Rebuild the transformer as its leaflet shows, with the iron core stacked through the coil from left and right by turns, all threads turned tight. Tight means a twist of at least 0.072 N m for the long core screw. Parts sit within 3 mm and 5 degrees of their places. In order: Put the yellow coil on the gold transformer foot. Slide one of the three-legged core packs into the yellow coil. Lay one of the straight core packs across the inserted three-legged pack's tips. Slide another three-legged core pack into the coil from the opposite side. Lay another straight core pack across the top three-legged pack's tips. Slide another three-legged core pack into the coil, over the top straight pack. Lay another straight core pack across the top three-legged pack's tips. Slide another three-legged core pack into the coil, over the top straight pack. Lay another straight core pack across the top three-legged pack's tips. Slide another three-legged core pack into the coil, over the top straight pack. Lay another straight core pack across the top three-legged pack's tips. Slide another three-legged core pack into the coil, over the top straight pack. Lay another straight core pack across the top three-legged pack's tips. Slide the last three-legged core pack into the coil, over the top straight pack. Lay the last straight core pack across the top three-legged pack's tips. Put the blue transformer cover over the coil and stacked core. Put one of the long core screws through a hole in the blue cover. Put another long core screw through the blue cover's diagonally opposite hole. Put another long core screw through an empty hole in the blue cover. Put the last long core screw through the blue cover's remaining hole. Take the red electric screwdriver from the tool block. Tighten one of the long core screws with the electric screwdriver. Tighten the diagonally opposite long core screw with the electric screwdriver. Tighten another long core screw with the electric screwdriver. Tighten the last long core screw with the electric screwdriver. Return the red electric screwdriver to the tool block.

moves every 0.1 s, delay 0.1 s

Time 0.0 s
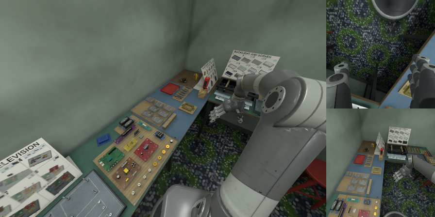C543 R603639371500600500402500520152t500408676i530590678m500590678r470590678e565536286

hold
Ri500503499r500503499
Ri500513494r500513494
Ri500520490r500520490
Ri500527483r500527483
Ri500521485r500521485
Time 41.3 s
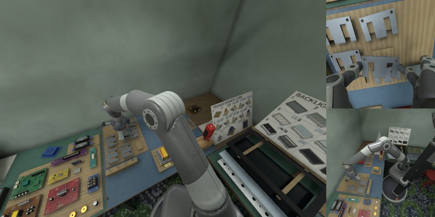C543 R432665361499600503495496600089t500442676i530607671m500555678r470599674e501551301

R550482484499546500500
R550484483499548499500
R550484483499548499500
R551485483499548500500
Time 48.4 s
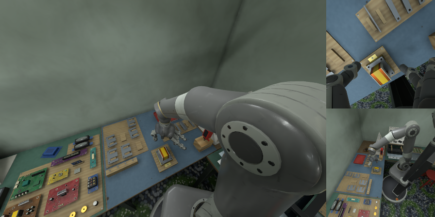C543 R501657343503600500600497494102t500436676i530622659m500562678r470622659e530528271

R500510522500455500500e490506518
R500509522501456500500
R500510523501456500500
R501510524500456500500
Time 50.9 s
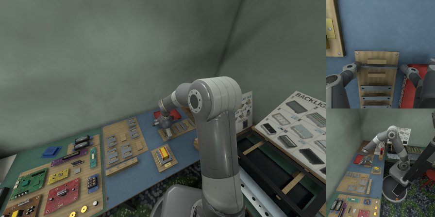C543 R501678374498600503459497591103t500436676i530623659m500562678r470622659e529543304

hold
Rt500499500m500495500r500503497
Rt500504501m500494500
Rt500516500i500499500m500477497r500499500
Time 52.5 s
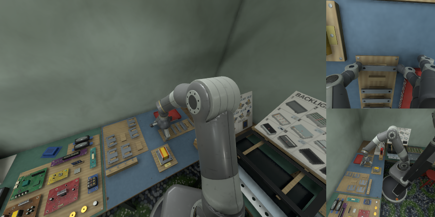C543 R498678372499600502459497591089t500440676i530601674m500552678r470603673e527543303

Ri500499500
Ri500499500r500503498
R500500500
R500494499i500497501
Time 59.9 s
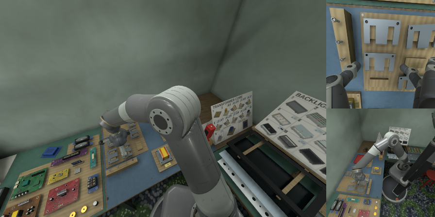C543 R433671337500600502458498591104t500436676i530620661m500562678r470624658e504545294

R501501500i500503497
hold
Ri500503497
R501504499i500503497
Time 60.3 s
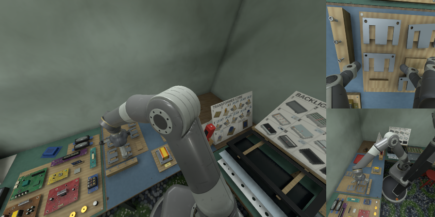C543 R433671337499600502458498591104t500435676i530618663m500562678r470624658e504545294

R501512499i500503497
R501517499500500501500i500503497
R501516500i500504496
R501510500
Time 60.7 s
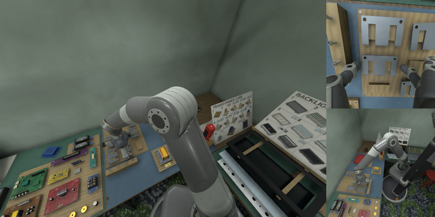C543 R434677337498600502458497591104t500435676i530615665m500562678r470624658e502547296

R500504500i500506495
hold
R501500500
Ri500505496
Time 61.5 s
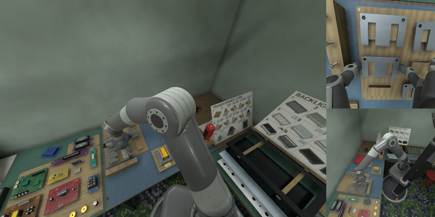C543 R434678337498600502458497591093t500440676i530623658m500556678r470623659e502547296

Rt500529497i500491507m500457492r500492506
Ri500492506m500459492r500494505
Rt500531496i500492506m500456491r500496503
Rt500530496i500492505m500458491r500498501
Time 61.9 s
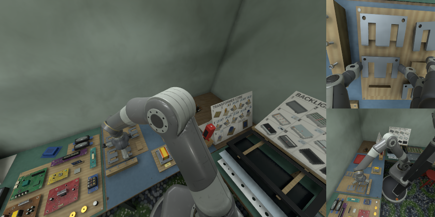C543 R434678337498600502458497591089t500442676i530614666m500555678r470611669e502547296

R500499500t500528497i500492505m500459492r500498501
R500495501t500527497i500492505m500461493
R501486501t500526497i500492505m500462493
R501474500t500525497i500492505m500463493
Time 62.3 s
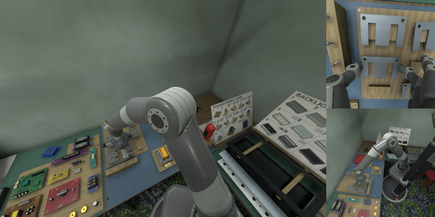C543 R434675337498600502458497591089t500442676i530604672m500555678r470604673e503546295

R509464497i500494503m500464494r500504497
R522458492
R536467487
R548485483t500524498i500498501m500465494
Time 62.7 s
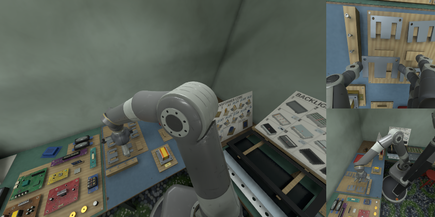C543 R443660334498600503458496591089t500442676i530597675m500555678r470602674e514537286

R552500482i500498501
R551506483i500498501
R546507485
R538506487
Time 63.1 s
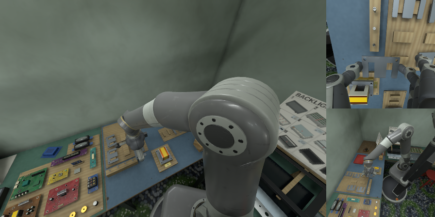C543 R465661326498600503458496591089t500442676i530596676m500555678r470602674e525530274

R532506489t500525497i500499500m500463493
R529506490t500529496m500458491
R528508490t500530496m500456491
R526512491
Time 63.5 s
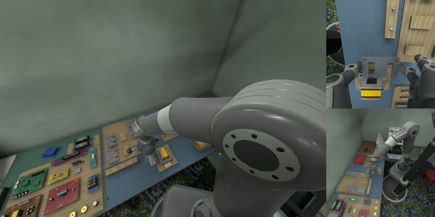C543 R479665321498600502458497591089t500443676i530595676m500555678r470602674e530528268

R518514494
R508513497
R501509499
hold
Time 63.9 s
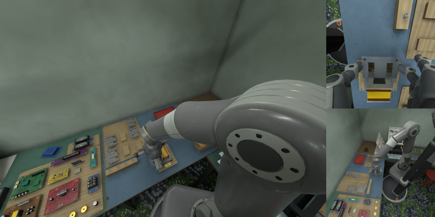C543 R484670319498600502458497591089t500442676i530595676m500555678r470602674e531528268

R500500500
hold
hold
R504501501
R509502503500500501500
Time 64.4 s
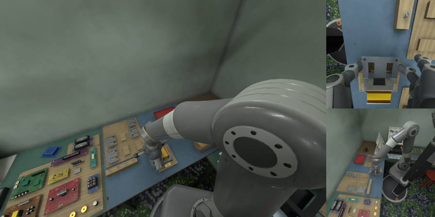C543 R484671319498600502458497591089t500442676i530595676m500555678r470602674e530528269

R513501505
R515500507
R518499508
R520499509
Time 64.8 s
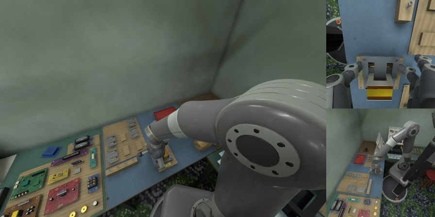C543 R490671322497600502458497591089t500442676i530595676m500555678r470602674e532528269

R518499508
R513500506
R507502504
R502504502
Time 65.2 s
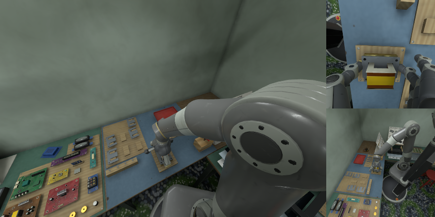C543 R497671325497600502458497591089t500442676i530595676m500555678r470602674e534528269

hold
hold
hold
hold
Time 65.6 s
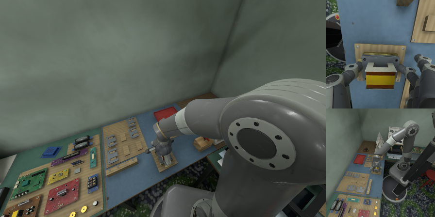C543 R497672325497600502458497591089t500442676i530595676m500555678r470602674e533528270

R500501500t500515499m500477498r500503498
Rt500501500m500499500r500501500
Rt500499500m500501500
Rt500498500m500502500r500501499
Rt500497500m500503500
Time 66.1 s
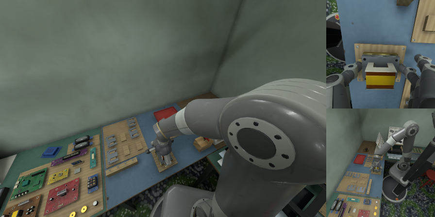C543 R497672325497600502458497591093t500440676i530595676m500557678r470602674e533528270

Rt500492501i500509496m500510500r500507496
Rt500488500i500519490m500510500r500515490
Rt500491500i500519489m500507500r500517488
Rt500497500i500514490m500502500r500513490
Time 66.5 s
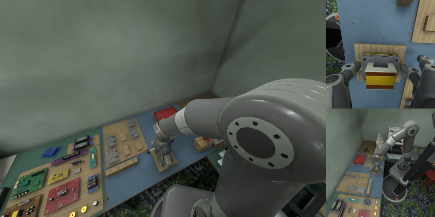C543 R497673325497600502458497591111t500432676i530608670m500566678r470611668e533528270

Rt500501500i500509492r500508493
Ri500509492r500505495
Rt500501499i500507494
Rr500503497
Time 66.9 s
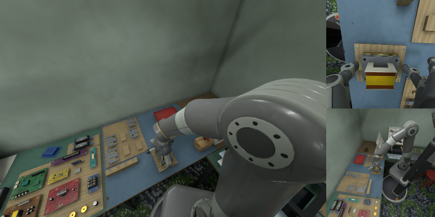C543 R497673325497600502458497591113t500431676i530621660m500567678r470619662e533528270

R500496500t500504500i500503498m500496500r500506494
R500489500t500504500
R501476501t500501500m500499500r500507494
R502462504t500506500i500497502m500491500r500505496
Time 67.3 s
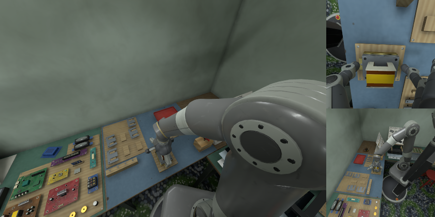C543 R497669325497600502458497591107t500434676i530626656m500564678r470619662e535527265

R507462516t500501500i500499501m500499500r500505495
R514473534t500504500i500499501m500492500r500502498
R518490546t500499500i500501499m500503500r500502498
R519507550
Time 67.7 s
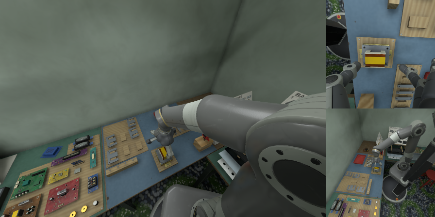C543 R501655336497600503458496591099t500436676i530624658m500558678r470623658e536527265

R520517551500500499500t500499500
R520520551
R520520551501500499500
R520520550
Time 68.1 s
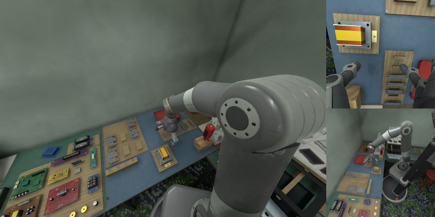C543 R510662358498600501458498591104t500435676i530624657m500562678r470624657e536533286

R518518545e498518537
R515515538
R510511527
R507507517
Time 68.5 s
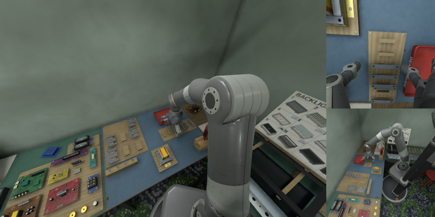C543 R517669377498600501458498591104t500435676i530624657m500562678r470624657e536540300

R504503510
hold
hold
hold
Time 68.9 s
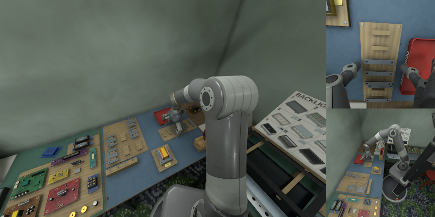C543 R519671380498600502458498591104t500435676i530624657m500562678r470624657e536541302

R500508500
R500516500500500499500
R500518500
R499514500
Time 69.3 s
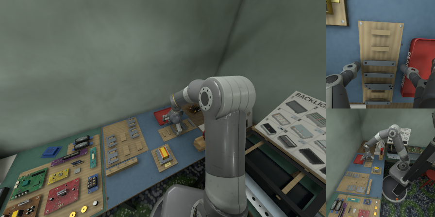C543 R518675380499600502458498591104t500435676i530624657m500562678r470624657e535543305

R500508499
hold
hold
Rt500506500m500497500
R501500499t500507500m500489500
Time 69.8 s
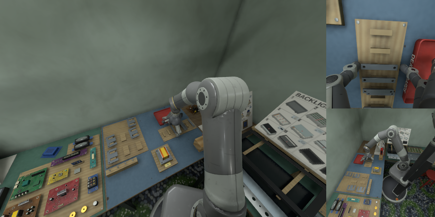C543 R518678380499600502458498591104t500435676i530624657m500562678r470624657e535544306

Rt500505500
Rt500507500m500496500
Rt500503500i500499501m500493500r500499501
Rt500514500i500494505m500476498r500494505
Rt500524498i500493506m500460493r500493506
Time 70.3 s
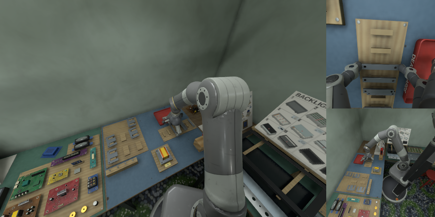C543 R519678380499600502458498591092t500440676i530624658m500555678r470624658e535544306

Rt500528497i500492506m500458491r500492506
R500497500t500532496i500492506m500457490r500492506
R499493498t500529497i500492506m500459491r500492506
R498489490t500527497i500492505m500461492r500492505
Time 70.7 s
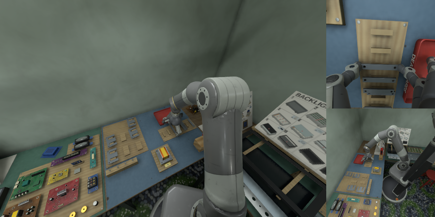C543 R519677380499600502458498591089t500441676i530614665m500553678r470614666e535543305

R496488480t500526497i500492505m500462492r500492505
R495487474t500525498i500492505m500463493r500492505
R495489472i500492505m500464493r500492505
R495491471500500500500i500492504r500493504
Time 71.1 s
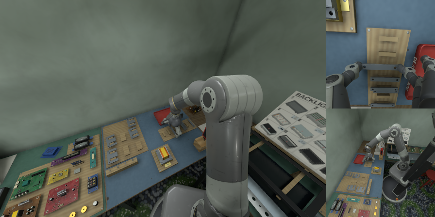C543 R517672371499600503458497591089t500441676i530604672m500553678r470604672e535537295

R494491468t500524498m500465493
R494489463i500496502
R493488458i500497501r500498501
R493490460
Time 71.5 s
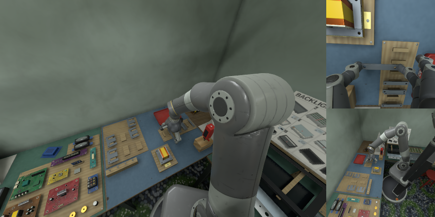C543 R514668355499600503458497591089t500441676i530597675m500554678r470599675e536531281

R494492466
R495493470t500529497m500457491
R495494471t500530496m500456490r500499500
R495499472t500531496m500455489
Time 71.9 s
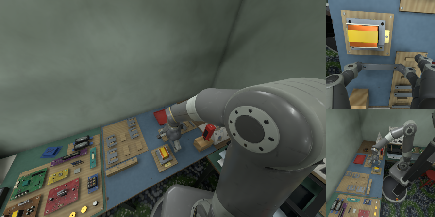C543 R511664340499600503458497591089t500441676i530595676m500554678r470597676e537527268

R496504476r500499500
R498508486r500498501
R499510496
R500507500499500500500
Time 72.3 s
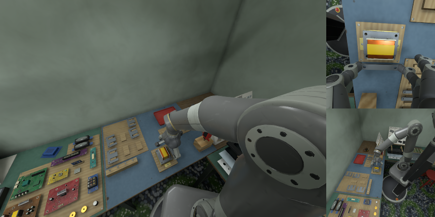C543 R510666332499600503458497591089t500441676i530595676m500553678r470595676e536527266

hold
hold
hold
R496505499
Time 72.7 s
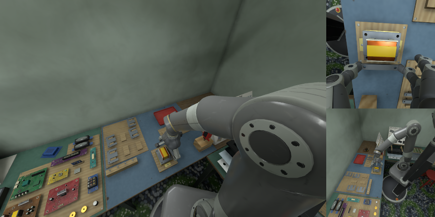C543 R510667332499600502458498591089t500441676i530595676m500553678r470594677e536527267

R492509497
R492509496
R495508496500501500500
R497505498
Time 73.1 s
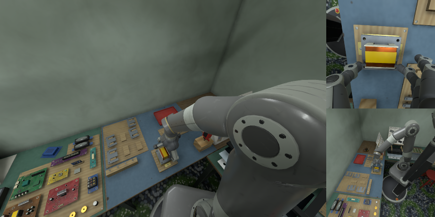C543 R507671330500600502458498591089t500441676i530595676m500553678r470594677e535527269

R497502499
R499501499
R500502500
hold
